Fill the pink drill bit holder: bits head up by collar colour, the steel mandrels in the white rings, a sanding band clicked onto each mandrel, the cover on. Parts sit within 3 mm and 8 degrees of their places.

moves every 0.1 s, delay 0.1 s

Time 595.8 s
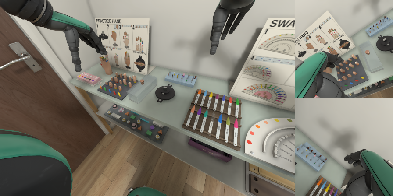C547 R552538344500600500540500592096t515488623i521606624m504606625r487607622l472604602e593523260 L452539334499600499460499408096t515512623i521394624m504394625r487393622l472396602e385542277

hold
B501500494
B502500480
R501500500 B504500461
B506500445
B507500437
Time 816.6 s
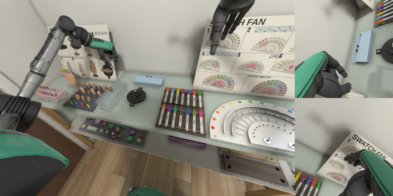C547 R552538344500600500540500592096t515488623i521606624m504606625r487607622l472604602e593523260 L455567382501599515406507466005t515468624i516439625m506457574r490460566l479461560e408556300

L558502514500518500500
L557506514500518500500
L553516513500517500500
L547528512501515499500
L535540509501514500500
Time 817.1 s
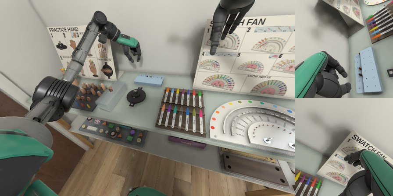C547 R552538344500600500540500592096t515488623i521606624m504606625r487607622l472604602e593523260 L483571390507599514400507497005t515468624i516439625m506457574r490460566l479461560e433554313

L521548506500513500500
L510544503500509500500
L503533500
L500519499
hold
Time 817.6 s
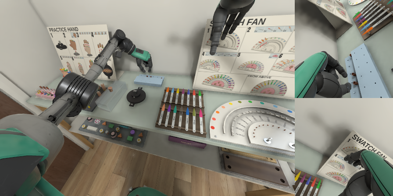C547 R552538344500600500540500592096t515488623i521606624m504606625r487607622l472604602e593523260 L491591392509599512401507512005t515468624i516439625m506457574r490460566l479461560e441556313

hold
L500499500
hold
L500500500
L500502500
L500505500
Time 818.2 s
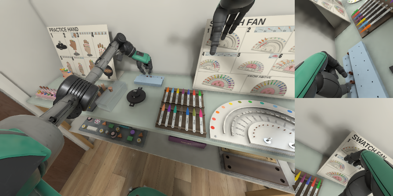C547 R552538344500600500540500592096t515488623i521606624m504606625r487607622l472604602e593523260 L491592392509599513401508512005t515468624i516439625m506457574r490460566l479461560e441556313

L500506500
L500506500
L500506500
L500506499
L500505499
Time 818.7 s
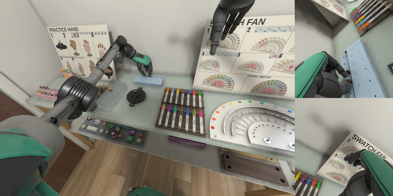C547 R552538344500600500540500592096t515488623i521606624m504606625r487607622l472604602e593523260 L491595392509599513401507512005t515468624i516439625m506457574r490460566l479461560e442558313

L500504500
L500503500
hold
hold
hold
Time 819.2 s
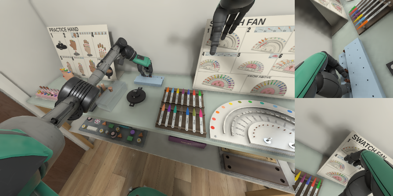C547 R552538344500600500540500592096t515488623i521606624m504606625r487607622l472604602e593523260 L491597392509599513401508512005t515468624i516439625m506457574r490460566l479461560e442558313

hold
Lt501498500i500501500
Lt500495500i500504500
hold
Lt500495500i500505500
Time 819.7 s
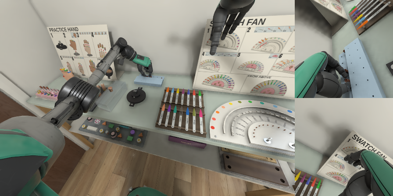C547 R552538344500600500540500592096t515488623i521606624m504606625r487607622l472604602e593523260 L491597392509599513401508512000t515464624i516442625m506457574r490460566l479461560e442558313

Lt500495500i500505500
Lt500499499i500502499
Lm500500499r500500499l500500499
hold
Ll500500498
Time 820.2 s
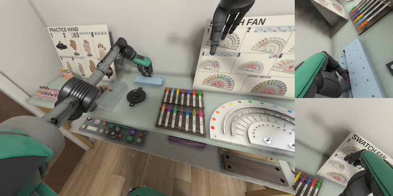C547 R552538344500600500540500592096t515488623i521606624m504606625r487607622l472604602e593523260 L491597392509599513401507512000t515464624i516443625m506457573r490460565l479461559e442558313

Lt501498500m500500499r500500499
hold
Lm500500499
L500496500t500496499i500502500m500500499r500499499
L500487500m500500498l500499499
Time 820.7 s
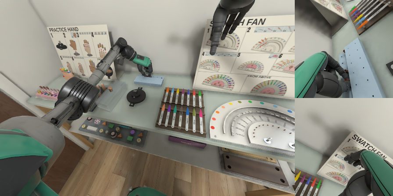C547 R552538344500600500540500592096t515488623i521606624m504606625r487607622l472604602e593523260 L491597392509599513401508512000t515463624i516443625m506456572r490460564l479461558e442558313

L499474499500499500500m500500498r500499498
L498459497500494499500i501504499m500500498l501499499
L494449492500490499500l501500499
L489447483500487500500e466502493
L482453472500485500500
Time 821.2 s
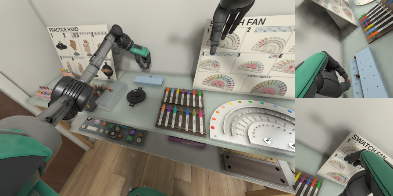C547 R552538344500600500540500592096t515488623i521606624m504606625r487607622l472604602e593523260 L489577389508599514400508500000t515463624i516443626m506456570r490459562l479460556e433557312

L475465462500483500500
L470477455500483499500
L465488452499482499500
L464495455499483500500
L463499466499484500500
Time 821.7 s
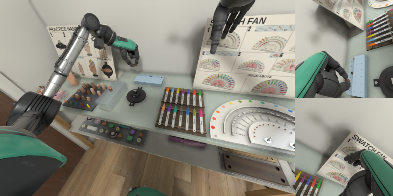C547 R552537343500600500540500592096t515488623i521606624m504606625r487607622l472604602e593523260 L474566367503599517405508471000t515463624i516443626m506456570r490459562l479460556e405560296

L464500475499486500500e452476461
L464500481499487500500e459473463
L464499485499488500500e475492469
L463500489499487500500t501496499m500500499r500500499e492521477
L457500493499485500500e500532480
